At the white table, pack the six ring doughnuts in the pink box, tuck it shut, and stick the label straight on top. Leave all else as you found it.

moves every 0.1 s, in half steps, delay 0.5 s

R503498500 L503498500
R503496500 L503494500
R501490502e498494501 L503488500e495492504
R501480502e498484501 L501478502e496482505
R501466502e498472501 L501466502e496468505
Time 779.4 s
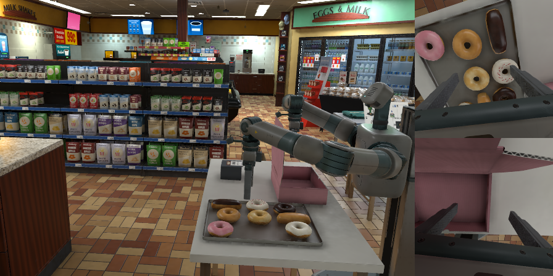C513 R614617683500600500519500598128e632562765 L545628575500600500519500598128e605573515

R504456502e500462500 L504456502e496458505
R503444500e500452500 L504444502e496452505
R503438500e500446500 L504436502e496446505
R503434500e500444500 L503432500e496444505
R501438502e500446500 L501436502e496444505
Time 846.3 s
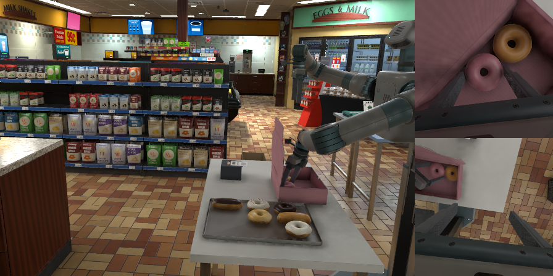C513 R626554727500600500506500600128e674514791 L601645649476595521567500574096e611563552

L513488359e552478361
L514500339500498500500e570484345
L506508332e583480343
L493512331499498498504
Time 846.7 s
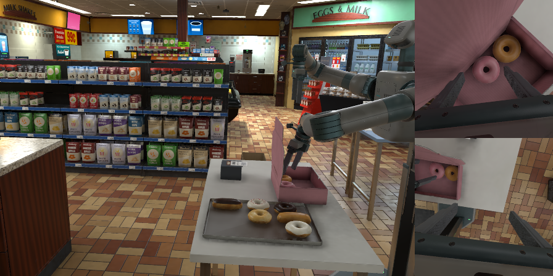C513 R626554727500600500506500600128e674514791 L602626645476595521567500574100e609551546

L471516335
L449522342
L421526355500498500500
L399530368e558486440
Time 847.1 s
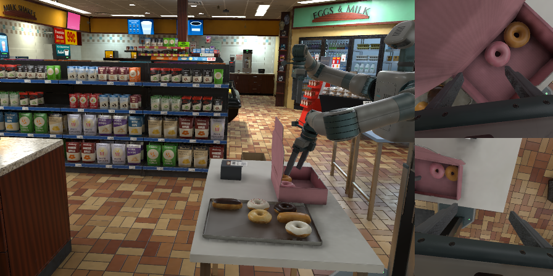C513 R626553726500600500506500600128e674514791 L603623623476595521566500575103e619548521

L381532384498496501500e529490472
L369534395e509496491
L363534404e491506509
L367534409e483510517
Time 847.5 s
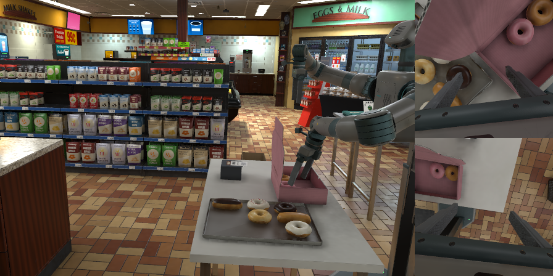C513 R626553727500600500506500600128e674514791 L598626597477595521566499575107e635545500

L386528425500498503500e478512524
L412520440e478512524
L447512464e483508517
hold
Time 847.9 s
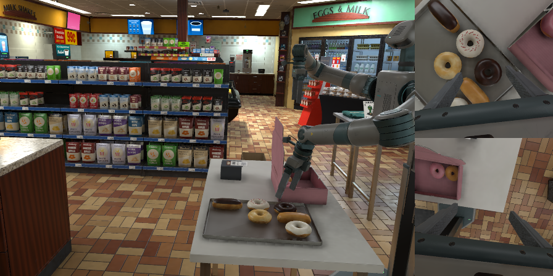C513 R626554726500600500506500600128e674514791 L578632578477595520565499576107e639544496

L493500498
hold
hold
hold
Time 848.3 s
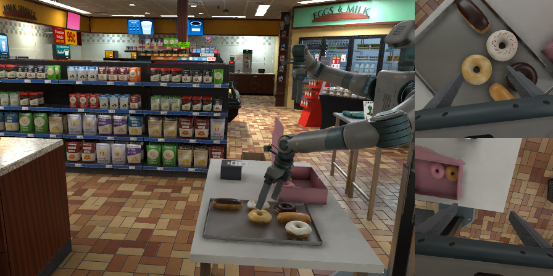C513 R626553726500600500506500600128e674514791 L560637566477595520564499577107e636545499

hold
hold
L501498502
L502498503
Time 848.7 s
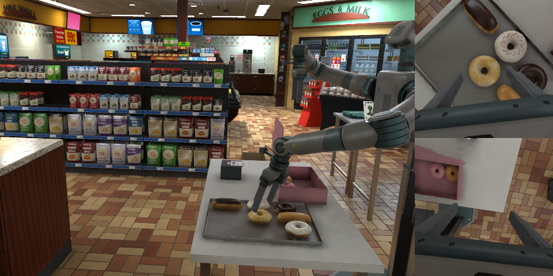C513 R626553726500600500506500600128e674514791 L557637565476595520564500577107e636546499

hold
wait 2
L499528498
L498556497
L498578497
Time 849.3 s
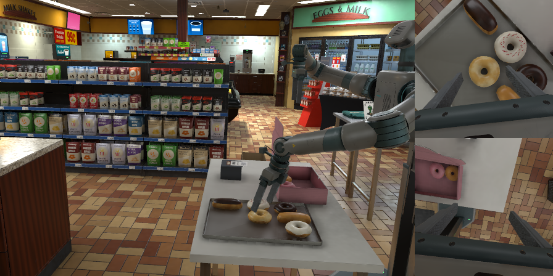C513 R626554726500600500506500600128e674514791 L557638565476595520564500577107e636546500

L498576497
L500554497
hold
hold
hold
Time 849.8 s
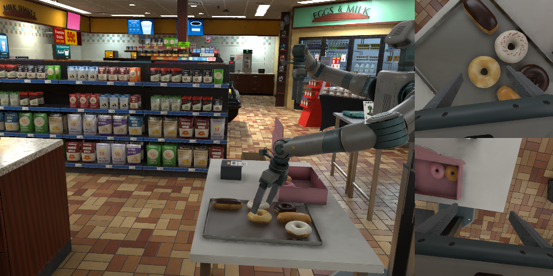C513 R626553726500600500506500600128e674514791 L557643565476595520564500577107e635549501

hold
L503498500500500500473
hold
hold
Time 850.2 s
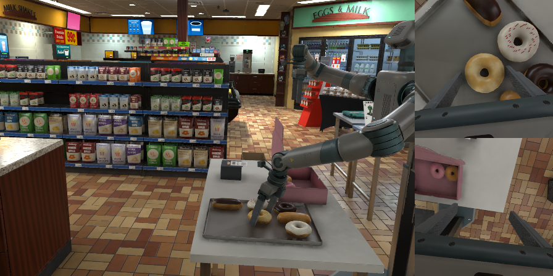C513 R626554726500600500506500600128e674514791 L557652565476595520564500577107e635553503

hold
hold
hold
hold
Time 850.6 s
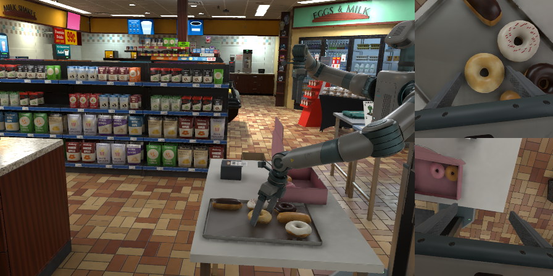C513 R626553726500600500506500600128e674514791 L557652565476595520564500577081e635553503

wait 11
L502470499
L503440500
L507406502500496500500e504454485
L516392505500494500500e509444479
L539400509500484500500
L562420514500476500500
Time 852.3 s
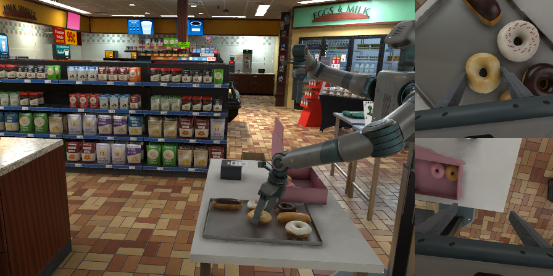C513 R626554726500600500506500600128e674514791 L557651565476595520564500577080e635553503

L596446524502462499500
L621466530502450499500
L639478542502440499500
L645484553500434500500e501512502
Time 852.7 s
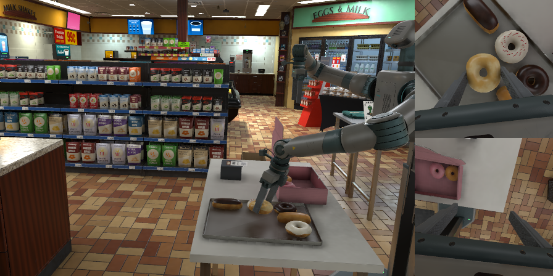C513 R626554726500600500506500600128e674514791 L559636565475595519561500579080e637545499

L632488569500430500500
L614490588500428500500
L586494611502426499500
L561498631500428497500e383552642
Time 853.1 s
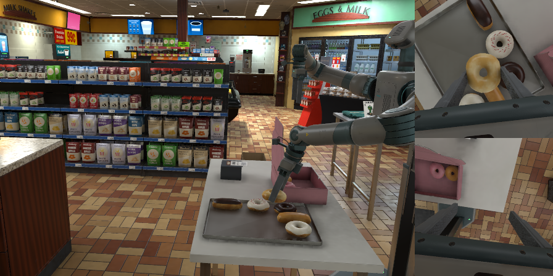C513 R626553726500600500506500600128e674514791 L576628570471595512540500592080e642543493

L533502644502430499500e379550670
L516504651500432500500e386546690
L506502654500434500500
L501502650500438500500
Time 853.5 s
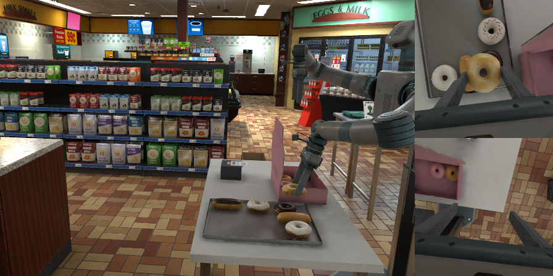C513 R626553726500600500506500600128e674514791 L596627582468595500501500600080e635547501

L502502628502448499500e449532661
L502502598503460500500e465510622
L502500558501476502500
hold
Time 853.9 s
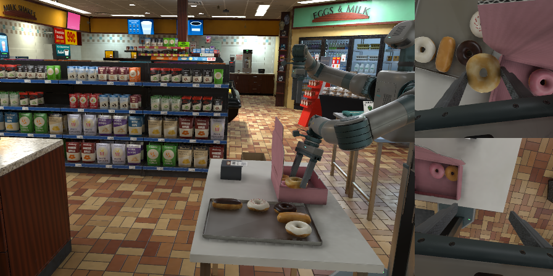C513 R626554727500600500506500600128e674514791 L600627606471595488462500593080e617555530

hold
hold
hold
hold
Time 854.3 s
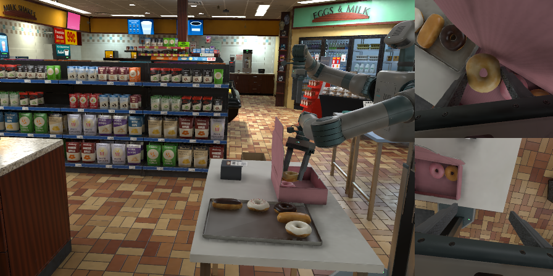C513 R626554727500600500506500600128e674514791 L600628625476595481440500580080e610559553

hold
hold
L499498496
hold
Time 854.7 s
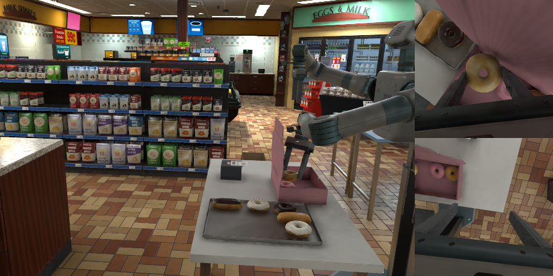C513 R626554727500600500506500600128e674514791 L600628626475595481439500579080e609559554

hold
hold
hold
hold
hold
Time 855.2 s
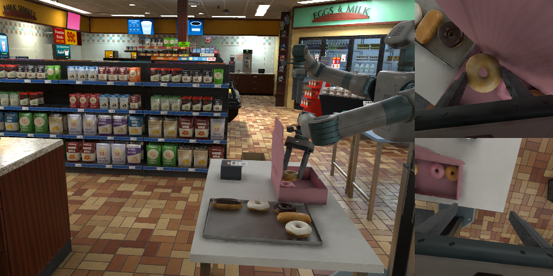C513 R626554727500600500506500600128e674514791 L600628626475595481439500579080e609559554

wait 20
L503530498500498500500
L503562498
L503594498
L502604499e518556504
L502594499
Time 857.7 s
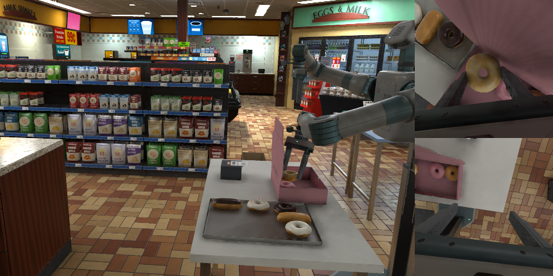C513 R626554727500600500506500600128e674514791 L600628625475595481439500579080e609559554

L502574499
L503544498
L503520498501500502516
hold
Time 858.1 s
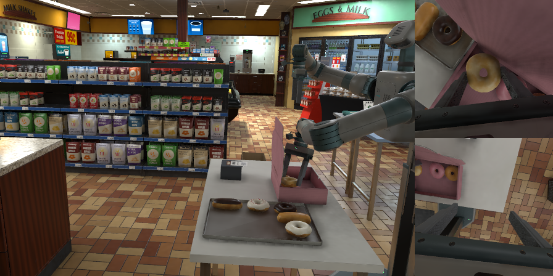C513 R626554727500600500506500600128e674514791 L600641625476595480438500579080e611566554

L502500499
hold
hold
hold
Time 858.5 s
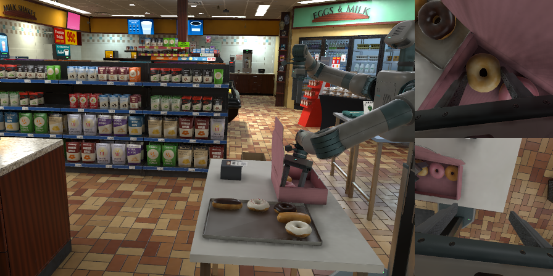C513 R626554727500600500506500600128e674514791 L600650625476595481438500579080e613571555

hold
L502466499
L502432499
L500392497e478438494
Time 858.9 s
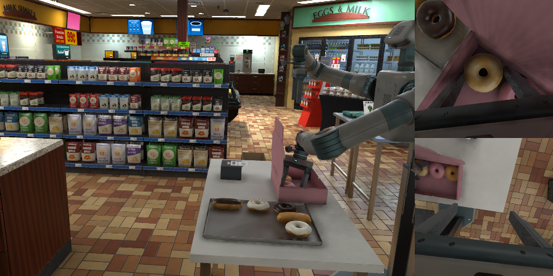C513 R626554727500600500506500600128e674514791 L600651625475595481438500578096e613571555

L504372492e477426489
L506376478500500497500e482426476
L511398457502500496503
L516434424504500492500
L523464392506498491500
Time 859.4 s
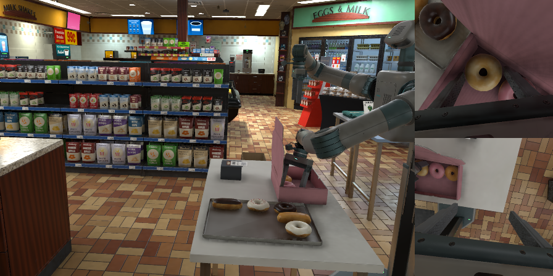C513 R626554727500600500506500600128e674514791 L600645626475595481438500579096e612567554

L527486361507498490500e555482348
L532500343509496489505e577484330
L530506334511496487500e596482323
L526512332511496487500e613480326
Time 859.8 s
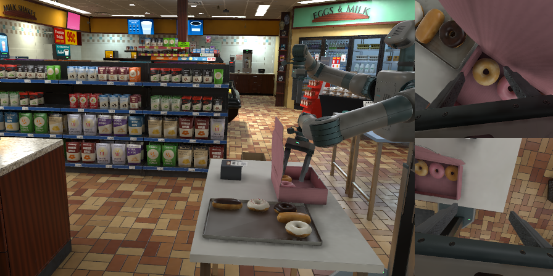C513 R626554727500600500506500600128e674514791 L600626622476595482438500579099e610557547

L513518335511496487500e623478339
L499522335511496487503e625476359
L478530338511496487500e618478384
L462536342511498487500e603480410
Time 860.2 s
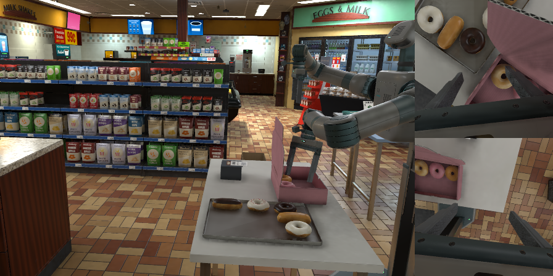C513 R626554727500600500506500600128e674514791 L604623600482597486437500578104e621554521

L444544352511498487500
L431546365511498487500
L433542391509496491500
L441532416505498494500
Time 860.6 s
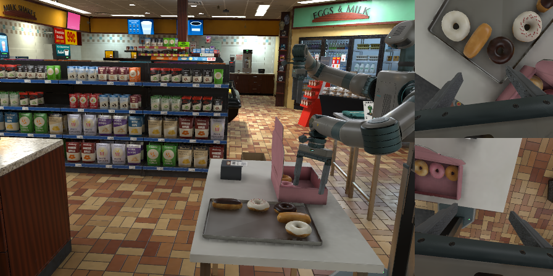C513 R626553726500600500506500600128e674514791 L605627573490599492436499577107e641550496

L465520452503498498500
hold
L495502494
hold
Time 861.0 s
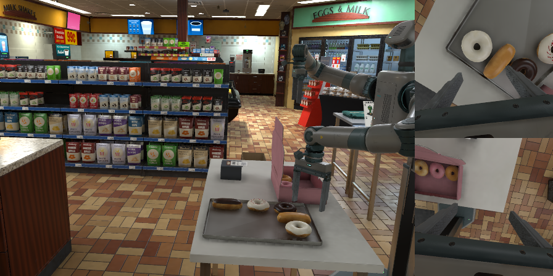C513 R626553726500600500506500600128e674514791 L596634549498600498435500576107e652549487

hold
hold
hold
hold
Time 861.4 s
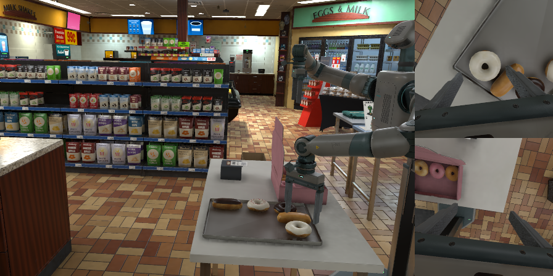C513 R626553726500600500506500600128e674514791 L590638541500600501434500575107e653549487

L504498505
hold
hold
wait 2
L500526500
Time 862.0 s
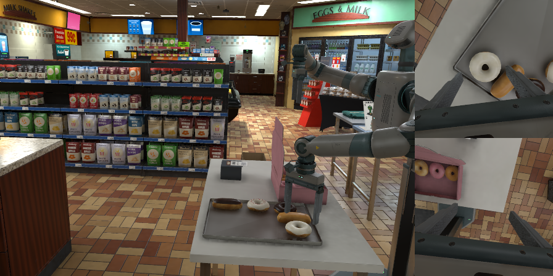C513 R626553726500600500506500600128e674514791 L589638541500600500434500575107e653549487

L498554501
L500576500
L499576498e486530518
L502552499
L500526500
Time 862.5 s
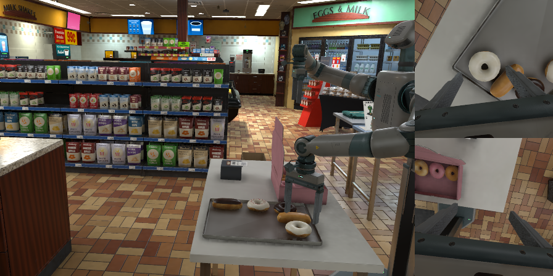C513 R626553726500600500506500600128e674514791 L589638541500600500434499575107e652550487

L503508500
hold
hold
L502498499500500500473
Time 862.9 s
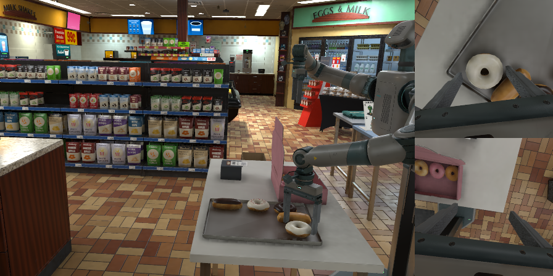C513 R626553726500600500506500600128e674514791 L589650541500600500434500575107e651554489

hold
hold
L502498499500500500497
hold
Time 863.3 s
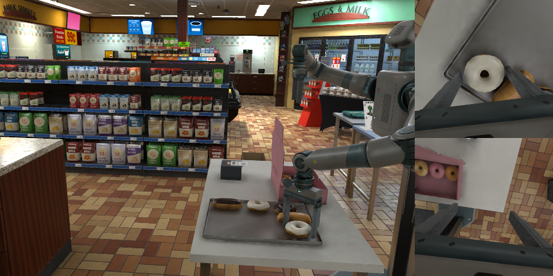C513 R626553726500600500506500600128e674514791 L589651541500600500434500575107e651555489

hold
hold
hold
hold
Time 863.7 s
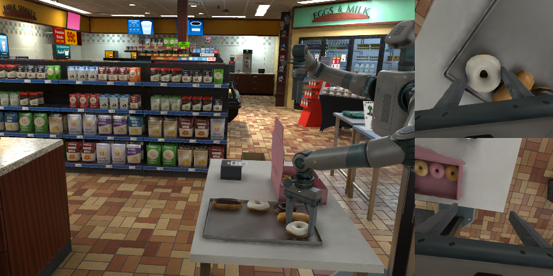C513 R626554726500600500506500600128e674514791 L589651541500600500434500575078e651555489

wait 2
L501468502
L501438502
L503406508
L507394517
L514404539
L519424563e475474510
L529454598499498498500
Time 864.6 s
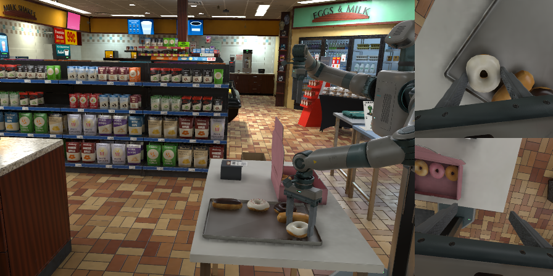C513 R626554726500600500506500600128e674514791 L589649541500600500434500575078e651553489

L536474627
L543488647
L544494656500498500500
L547496659500496500500
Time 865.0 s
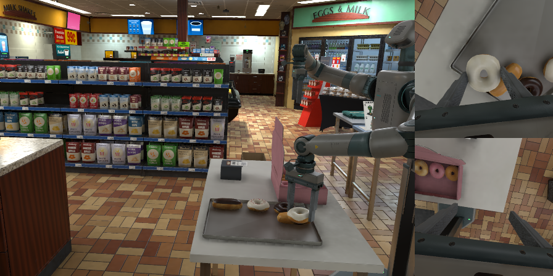C513 R626553726500600500506500600128e674514791 L590634545500600500434499575078e651548488

L547496659e415528594
L550496659e413524605
L548496658502498499500
L547496659
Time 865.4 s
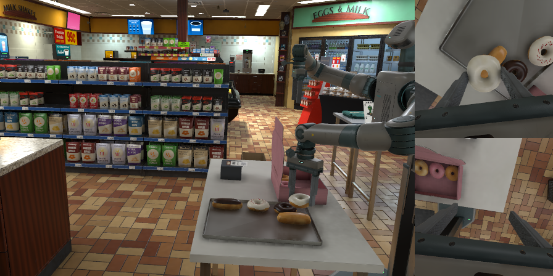C513 R626553726500600500506500600128e674514791 L596629565500600500433500574078e640550496

L547496659502496499500
L547494659
L547494659e438524649
L547494659501498502500e446518656
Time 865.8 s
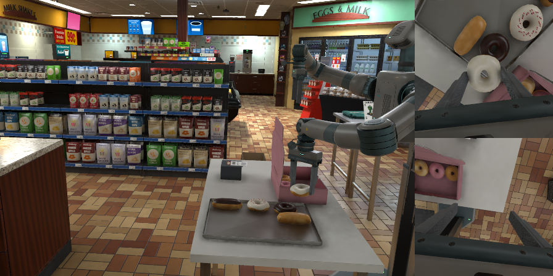C513 R626553726500600500506500600128e674514791 L603629591500600499432500573078e627554513

L548496658501498502500
L548496658501496502500
L547496656
L546494655
